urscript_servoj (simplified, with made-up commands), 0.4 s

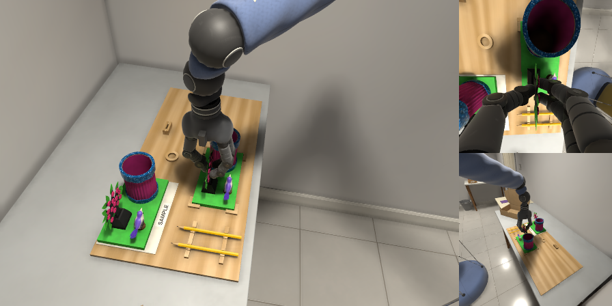R joints 114 15 -121 90 -69 24 -36, 817 -44 874, -5 -5 -100, -95 -30 6, 0, tips 0 -11 177, 15 11 178, -15 12 178. Torso joints 571. Base. Camera 569 408 1469, 28 -63 -72, -88 -47 7
servoj([1.9810, 0.2670, -2.1166, 1.5686, -1.2104, 0.4235, -0.6233])
rq_move(255)
set_thumb([0.000, -0.011, 0.177])
set_index([0.015, 0.011, 0.178])
set_middle([-0.015, 0.012, 0.178])
set_torso([0.571])
set_base([0.000, 0.000, 0.0000])

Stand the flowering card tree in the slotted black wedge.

servoj([1.9715, 0.2658, -2.1180, 1.5674, -1.2064, 0.4150, -0.6219])
set_thumb([0.000, -0.006, 0.175])
set_index([0.015, 0.007, 0.177])
set_middle([-0.015, 0.008, 0.177])
set_base([0.000, 0.000, 0.0002])
